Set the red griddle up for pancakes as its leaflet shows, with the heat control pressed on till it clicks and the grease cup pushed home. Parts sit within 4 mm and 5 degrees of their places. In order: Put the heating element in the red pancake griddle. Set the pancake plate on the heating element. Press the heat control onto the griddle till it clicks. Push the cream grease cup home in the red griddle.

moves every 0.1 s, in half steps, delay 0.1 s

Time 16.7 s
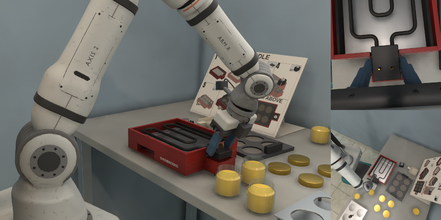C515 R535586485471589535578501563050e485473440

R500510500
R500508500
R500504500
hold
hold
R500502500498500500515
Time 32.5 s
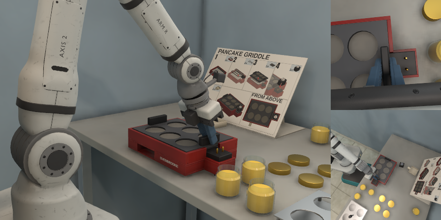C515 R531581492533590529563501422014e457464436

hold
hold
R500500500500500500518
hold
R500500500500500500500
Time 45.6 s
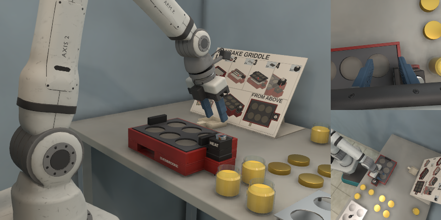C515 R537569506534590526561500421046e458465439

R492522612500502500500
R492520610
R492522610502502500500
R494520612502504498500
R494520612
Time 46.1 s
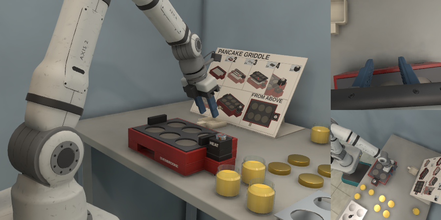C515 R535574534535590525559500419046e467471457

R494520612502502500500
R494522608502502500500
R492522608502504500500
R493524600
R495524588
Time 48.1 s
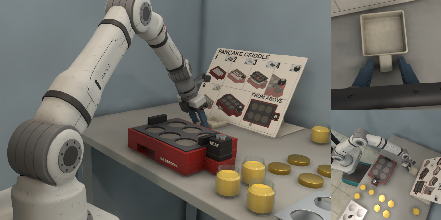C515 R534598579537590524555500417046e477498493

hold
R500500500500500500460
R500500500500500500460
R500500500500500500460
R500498500500500500465
hold
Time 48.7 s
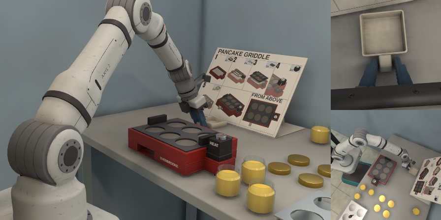C515 R534598579537590524555500417026e477498493

hold
hold
hold
R498480500
R498460500
R500450500
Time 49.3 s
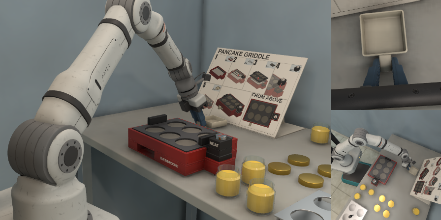C515 R534596579537590525555500417021e477497493

R500460498
R500478500
hold
R500498500
hold
R498496498
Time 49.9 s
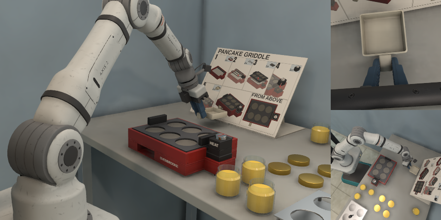C515 R534589579537590524555500417021e476494490

R491486489500498500500
R482474476500496500500
R469462454500494500500
R456460439500494500500
R448458426500492500500
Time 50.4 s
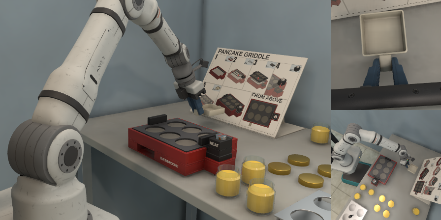C515 R530583573536590526558500418021e473489485

R444458422498492502500
R442458419498492502500
R442458419498492502500
R442458417500492500500
R444458420500492500500
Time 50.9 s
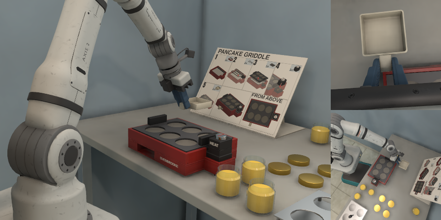C515 R516573553534590528564500423021e462474466

R448462426498492500500
R454468437498494502500
R467478452498496502500
R477484467
R488492485500498500500
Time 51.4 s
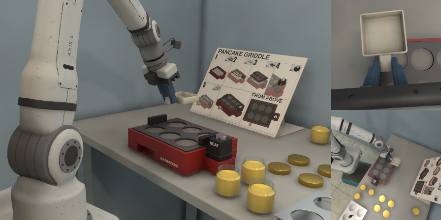C515 R504565536532590530568500426021e452465447

hold
hold
hold
hold
hold
B495500500
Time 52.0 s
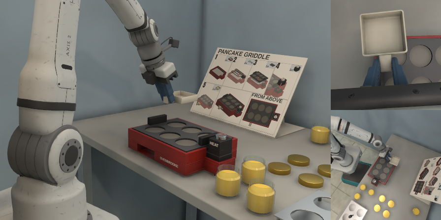C515 R503564535532590530568500427021e451465444

B485500500
B475500500
B465500501
B457500501
B450500501
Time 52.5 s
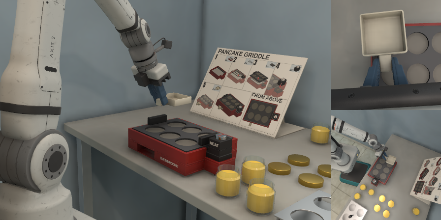C515 R496564526532590530568500427021e445465437

B444500502
B441500502
B441500503
B444500503
B448499503
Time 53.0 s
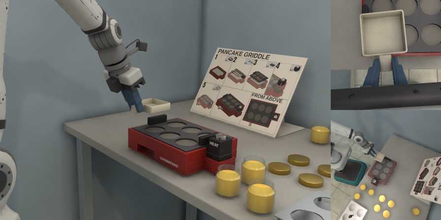C515 R479564504532590530568500427021e429465415

B453499503
R500500500 B461499503
B471499502
B482499501
hold
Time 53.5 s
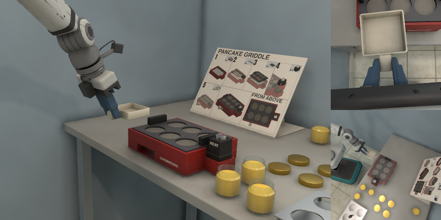C515 R466564488532590530569500427021e415465398

hold
hold
hold
hold
hold
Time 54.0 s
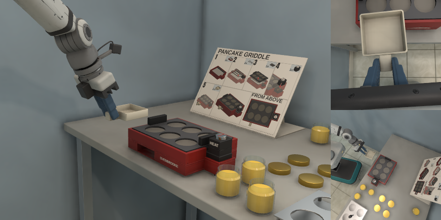C515 R465564488532590530569500427021e414465396

R500504500 B500500500
R502510500
R502530500
R504550500
R504570500
R504580500
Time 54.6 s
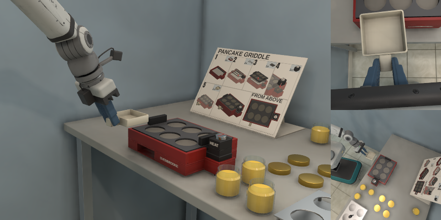C515 R466570488532590530569500427021e415466399

R504580500500502500500
R504570502
R502552500
R500534500
R500516500
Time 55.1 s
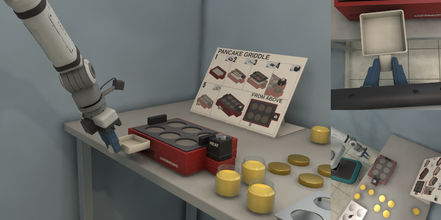C515 R467588488532590530568500427021e421469410

hold
hold
R498500498
hold
R500500500
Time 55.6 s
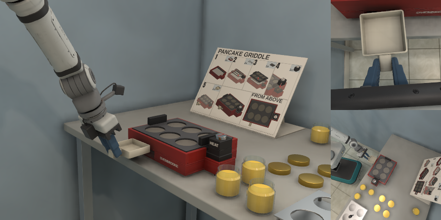C515 R466590488532590530568500427021e421470412

hold
hold
hold
R502498500
hold
hold
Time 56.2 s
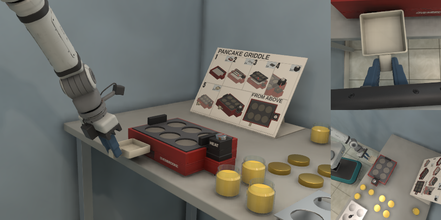C515 R467590488532590530568500427021e421470412

hold
R502502498498500502500
R502504500493500507500
R502508500489500513500
R500508502484500516500
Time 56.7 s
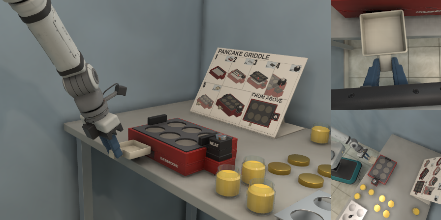C515 R467591488529592527568500427021e422471412

R500506500486500515500
R502504502491500511500
R504500502
R508498503498500502500
R510496501
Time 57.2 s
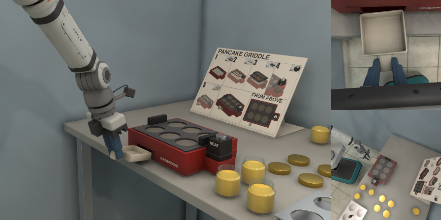C515 R468592488520596519568500427021e425473416

R510494499
R510494501
R510496501
R510500503502500498500
R508502505504502496500
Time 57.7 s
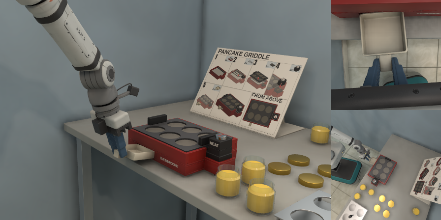C515 R470591489520596519569500427021e426473416

R507504507505504494500
R507506509505506494500
hold
R502502502502502498500
hold
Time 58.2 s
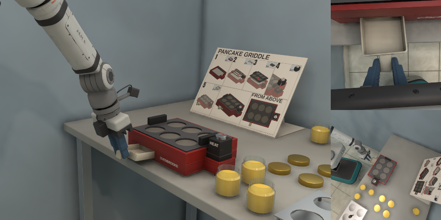C515 R471592491523595522567501426021e426473417

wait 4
R500498498
hold
hold
R500500498500502498500
hold
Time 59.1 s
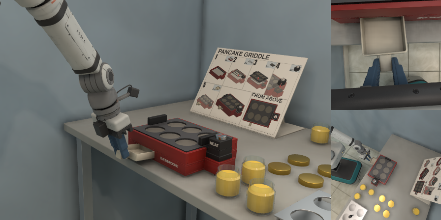C515 R471592491523595522567501426021e426473417

hold
R506504505502504496500
R509510511507506491500
R514514516509508489500
R516512520509508489500
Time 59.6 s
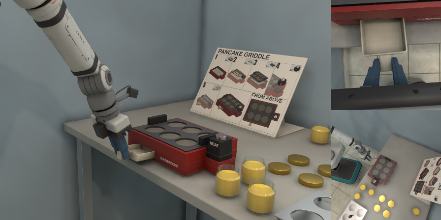C515 R472594492528593524565500424021e426474419

R520510522507506493500
R524506523505504494500
R528504523
R529502525
R530500523
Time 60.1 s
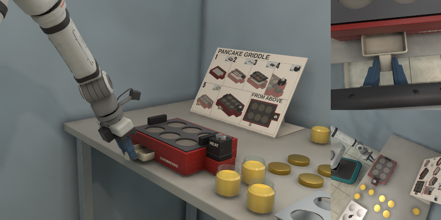C515 R478595498534590527563500422021e429477423

R524500521
R517500514
R511500509
R509500507
R509500507
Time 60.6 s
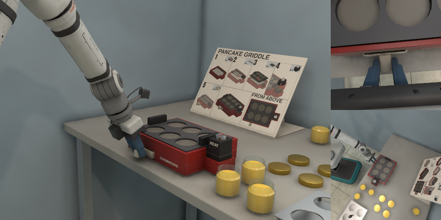C515 R483595502534590527563500422021e431479426

hold
hold
R500500500
hold
hold
hold
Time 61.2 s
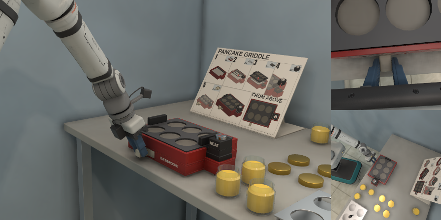C515 R484595502534590527563500422021e432479426

R500500500500500500523
hold
hold
R500500500
R500498500
R496486498
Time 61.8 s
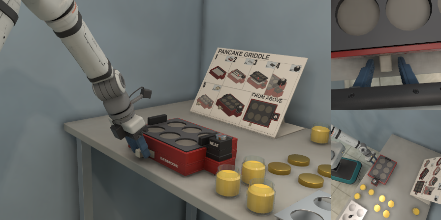C515 R484595502534590527563500422044e432479426

R491468493
R483446486
R478428482
R476420481
R480422482
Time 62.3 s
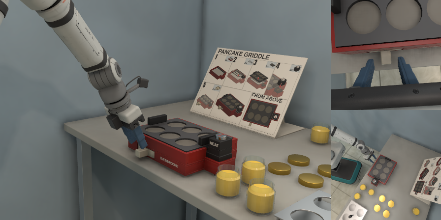C515 R481586500534590527563500422044e427475419

R485440486
R489458491
R494478495
R498490500
R500498500
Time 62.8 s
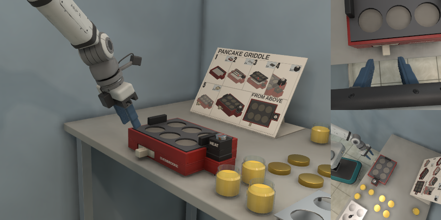C515 R477572497534590527563500422044e422470410

hold
hold
hold
hold
hold
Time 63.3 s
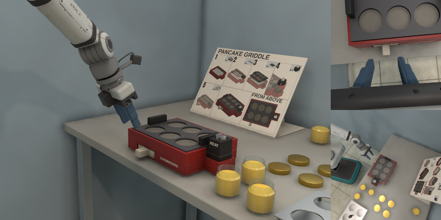C515 R477572497534590527563500422044e422470410

hold
hold
hold
hold
hold
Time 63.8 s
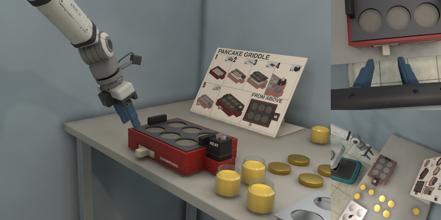C515 R477572497534590527563500422044e422470410

done
